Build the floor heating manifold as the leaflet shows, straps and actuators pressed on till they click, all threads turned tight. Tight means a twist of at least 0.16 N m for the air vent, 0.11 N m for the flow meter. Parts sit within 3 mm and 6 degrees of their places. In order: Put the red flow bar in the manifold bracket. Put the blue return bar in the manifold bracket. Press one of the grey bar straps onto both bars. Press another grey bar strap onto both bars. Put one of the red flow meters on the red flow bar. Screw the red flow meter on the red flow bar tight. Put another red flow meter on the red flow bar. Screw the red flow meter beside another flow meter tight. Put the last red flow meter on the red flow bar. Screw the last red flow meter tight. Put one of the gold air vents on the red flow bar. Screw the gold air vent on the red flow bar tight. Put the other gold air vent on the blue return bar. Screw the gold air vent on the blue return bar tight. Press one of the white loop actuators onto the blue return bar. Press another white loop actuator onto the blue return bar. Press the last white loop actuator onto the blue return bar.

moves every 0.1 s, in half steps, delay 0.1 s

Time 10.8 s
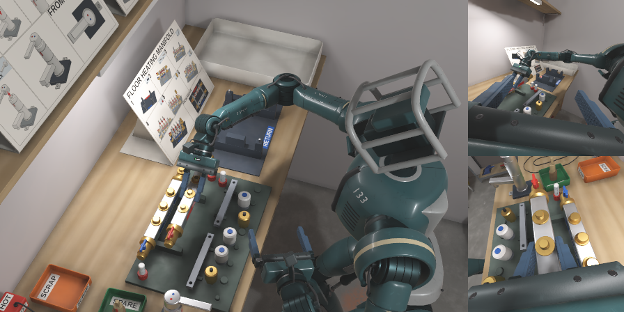C548 R485829508479566428404501528034e558797593 L538785447481507598598512518110e587843374

R522454593e549474547
R526468597500500500500
R526478599
R526488599
R526492601
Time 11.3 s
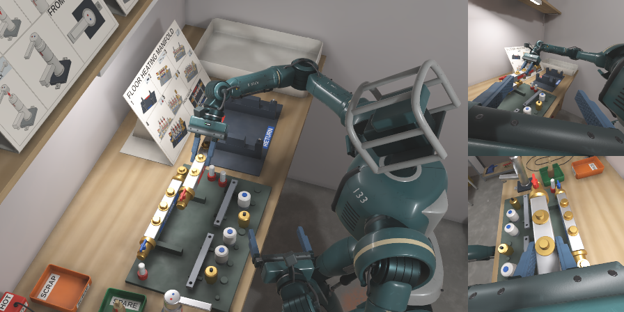C548 R491820534480566428404501528034e572793605 L538785447481507598598512518110e587843374

R526496601
R526500601
R526504599
R528508601500500500500
R528508599
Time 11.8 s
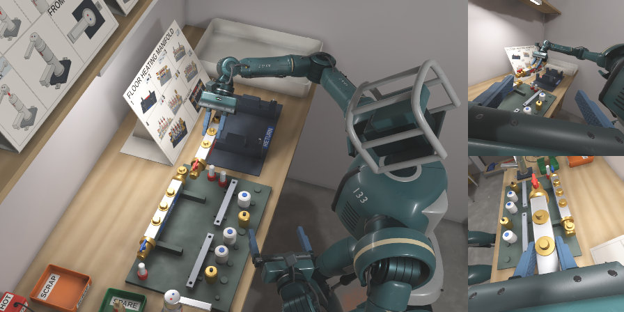C548 R498821559480566428404501528034e583792610 L538785447481507598598512518110e587843374

R526510599
R526510597
R526512599
R526512597
R525516591500500500500
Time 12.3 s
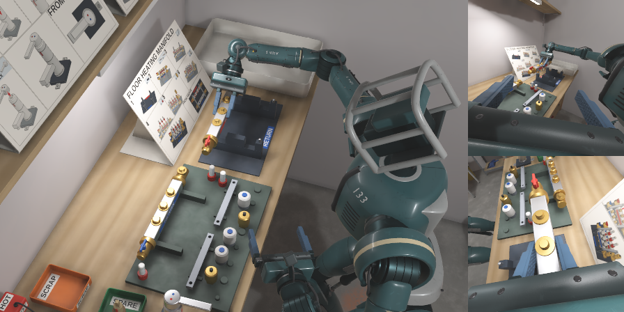C548 R506825589480566427404501527034e591792613 L538785447481507598598512518110e587843374

R520524577
R516530560
R510534537e492502497
R506532519
R503516508
